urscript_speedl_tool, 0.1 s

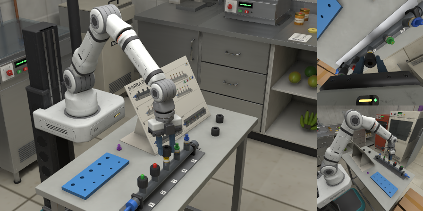R 22 857 1316, 4 99 -11, 91 1 41, 34. Camera 987, 0 46 89, 100 1 0

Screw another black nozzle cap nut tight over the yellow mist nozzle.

speedl(in_tool([0.003, 0.000, 0.012, 0.00, 0.00, 0.00]), a=5)
rq_move(199)
